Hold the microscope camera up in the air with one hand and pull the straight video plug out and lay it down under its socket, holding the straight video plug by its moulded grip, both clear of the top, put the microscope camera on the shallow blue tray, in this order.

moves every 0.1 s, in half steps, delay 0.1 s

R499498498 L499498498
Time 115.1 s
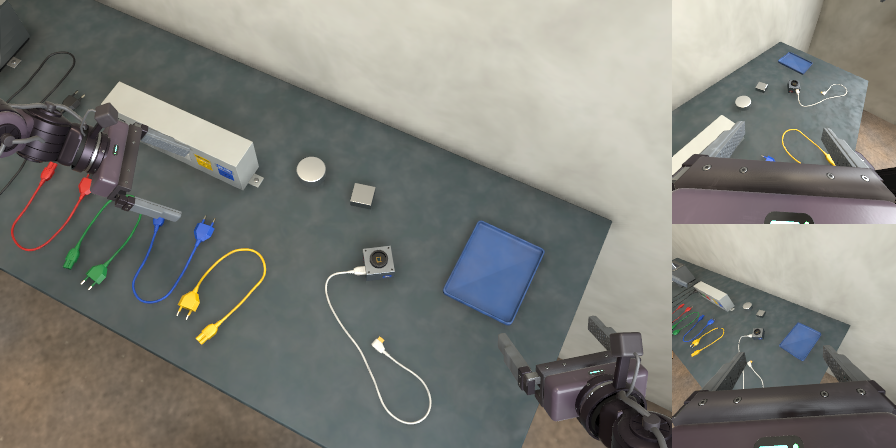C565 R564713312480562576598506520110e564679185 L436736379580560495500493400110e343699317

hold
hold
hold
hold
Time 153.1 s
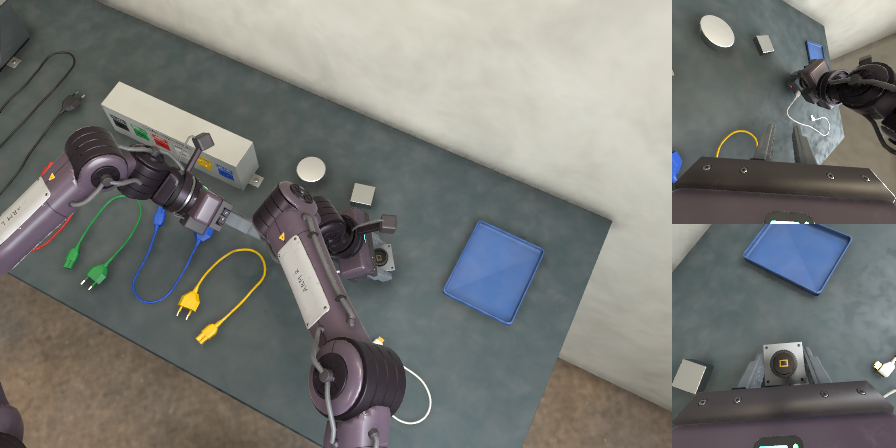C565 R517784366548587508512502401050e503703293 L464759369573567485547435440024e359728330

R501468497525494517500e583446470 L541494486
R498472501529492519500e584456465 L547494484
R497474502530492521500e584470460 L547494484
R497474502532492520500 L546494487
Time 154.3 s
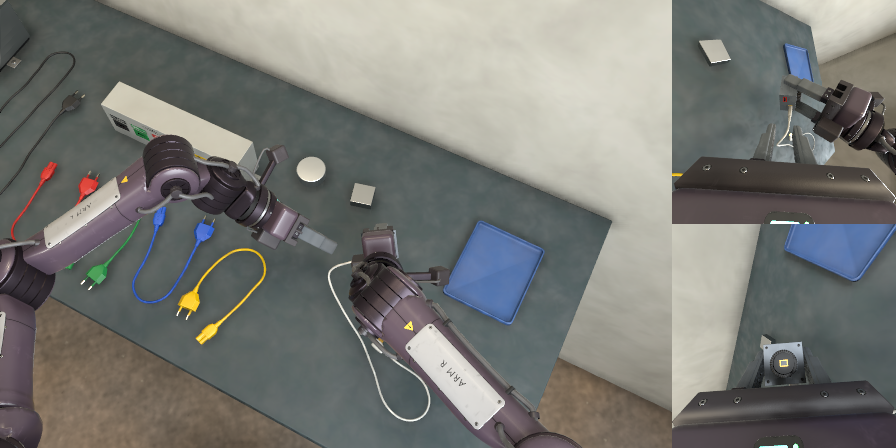C565 R516766367506571570511569429050e555691262 L495756361573567485547436440024e381729337

R498494497508498505500 L521496491
R499496498 L511498495
L505498497
hold
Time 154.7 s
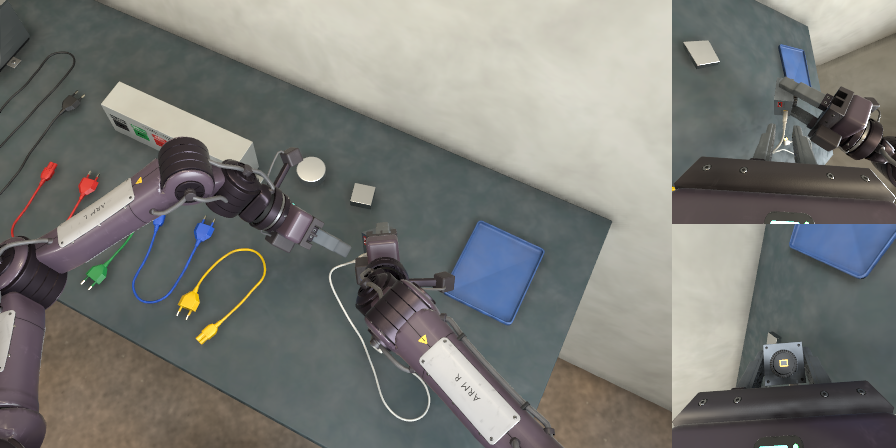C565 R516765367504569572511572431050e557692260 L499756360573567485547435440024e384729338

hold
hold
hold
R497498499
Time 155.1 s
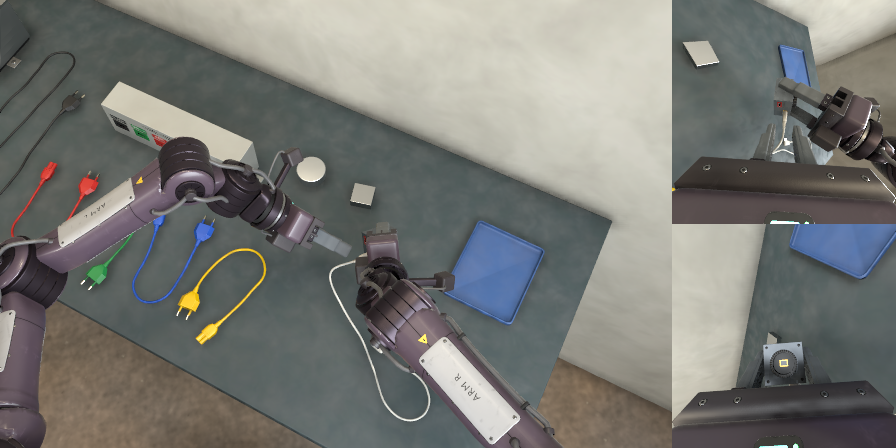C565 R516765367504569572511572431050e557692260 L499756360573567486547435440024e384729338

hold
R497498499
R499498498
hold
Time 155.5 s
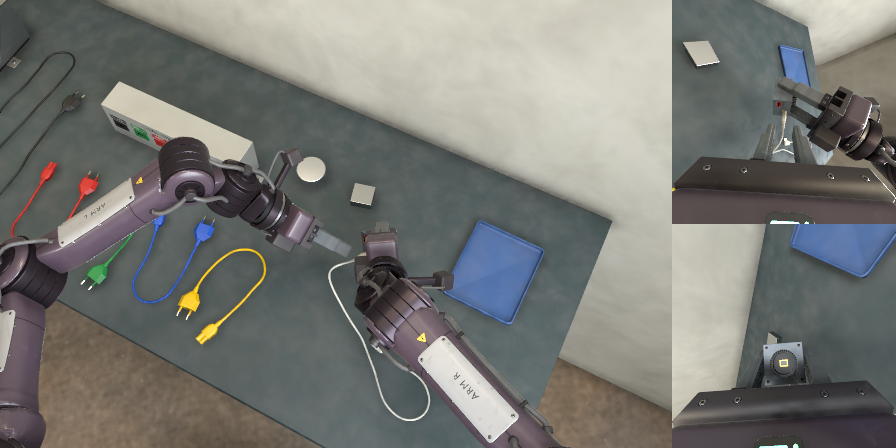C565 R516765367504569572511572431050e557692260 L499756360573567485547435440024e384729338

hold
hold
hold
hold
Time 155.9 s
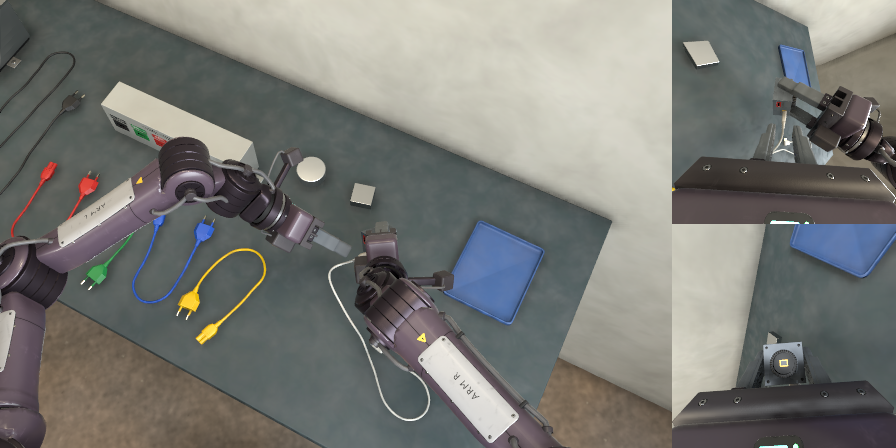C565 R516765367504569572511572431050e557692260 L499756360573567486547435440024e384729338

hold
hold
hold
hold
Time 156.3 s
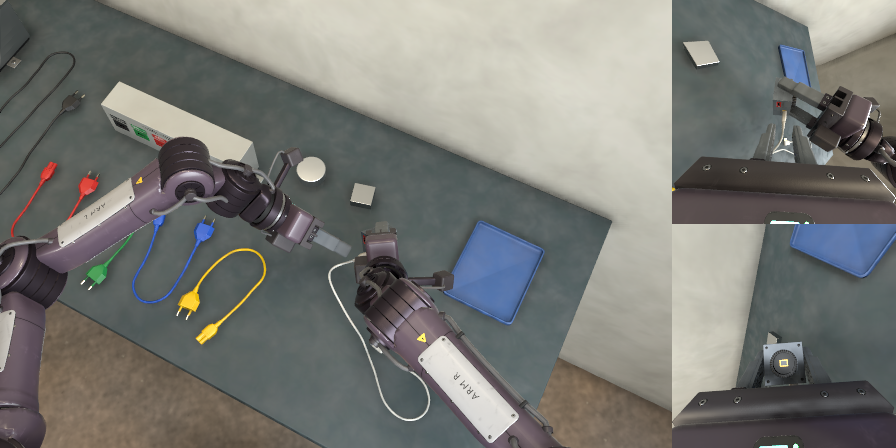C565 R516765367504569572511572431050e557692260 L499756360573567486547435440024e384729338

hold
hold
hold
hold
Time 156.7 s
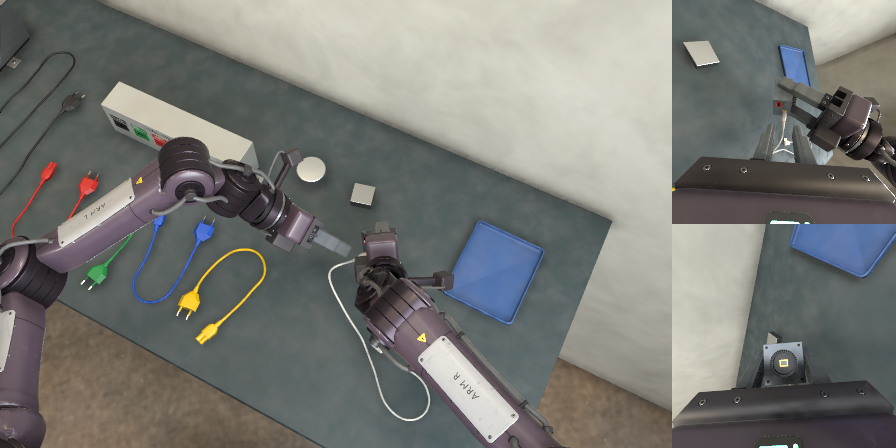C565 R516765367504569572511572431050e557692260 L499756360573567486547435440024e384729338

hold
hold
hold
hold
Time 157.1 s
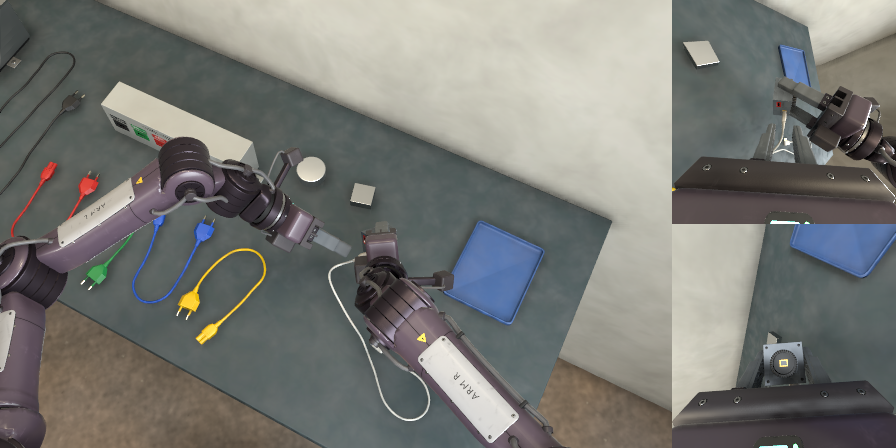C565 R516765367504569572511572431050e557692260 L499756360573567485547435440024e384729338

hold
L505504497
L511510495502500499500
L523518495
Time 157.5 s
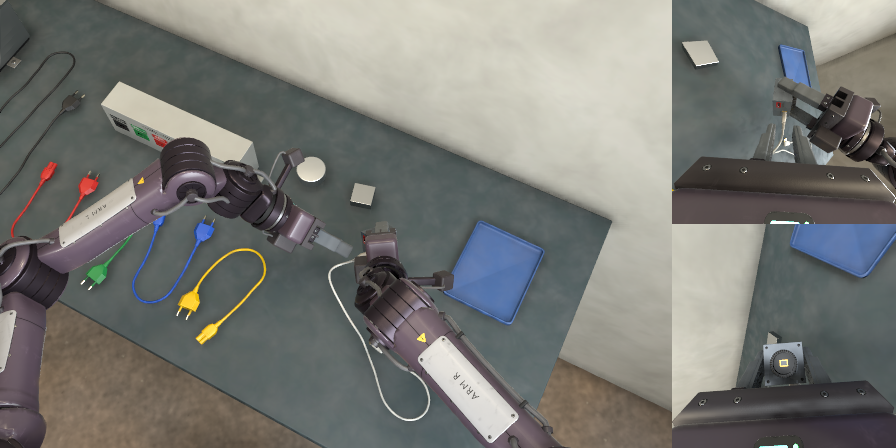C565 R516765367504569572511572431050e557692260 L500757360573567486547436440024e385729338

L529524493
L529524493
L523516495
L514508496
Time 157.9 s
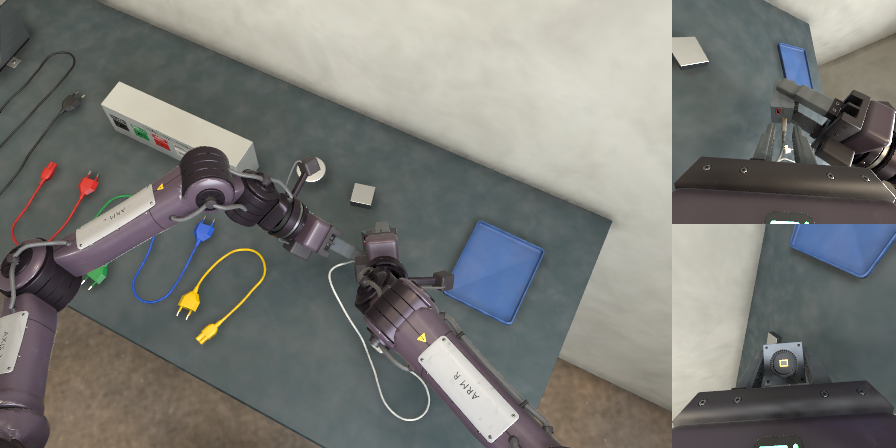C565 R516765367504569572511572431050e557692260 L506762359573567486547436439024e390731338

L505504497
L501502497
hold
hold
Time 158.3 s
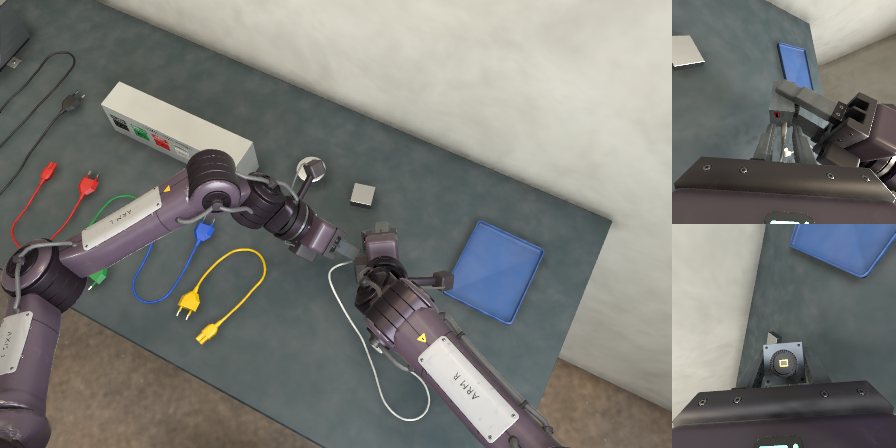C565 R516765367504569572511572431050e557692260 L507763359573567486547436439024e390731338

L499498498499500498476
hold
R499498498
hold
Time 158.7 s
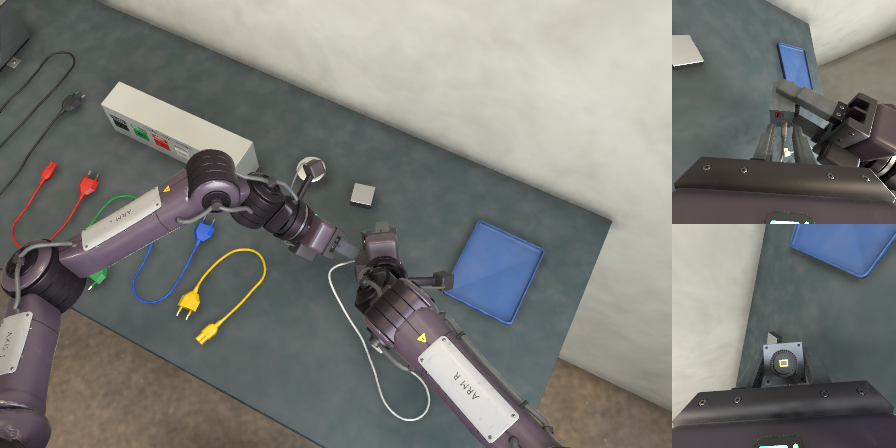C565 R516765367504569572511572431050e557692260 L507763359574566486546435440022e390732338

hold
hold
hold
hold
